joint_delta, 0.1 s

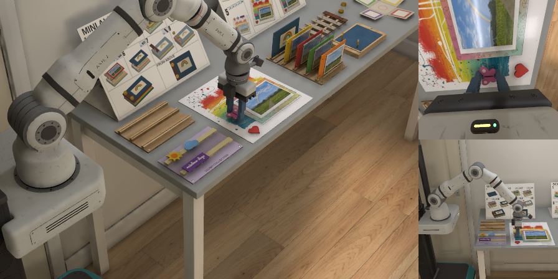R joints 9 51 87 0 43 -12, 663 -97 30, -1 0 -100, 5 -100 0, 32. Torso joints 508. Base. Camera -565 -1176 1286, 55 53 -64, 70 -71 1

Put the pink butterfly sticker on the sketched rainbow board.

R500502502500495500490 B500500500
